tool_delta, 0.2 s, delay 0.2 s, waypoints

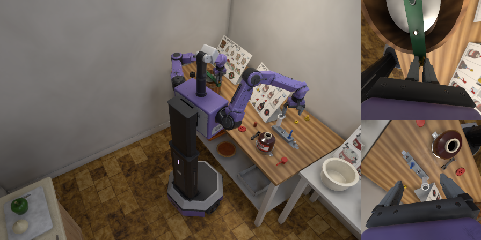R 678 1240 1205, 0 100 0, -100 0 -1, 94. L 257 1336 1689, 0 100 0, 98 0 21, 14. Base. Camera 2335, -3 73 69, 100 4 0

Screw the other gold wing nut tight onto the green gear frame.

R499500500500500500500 L500500501500500499486 B500500501
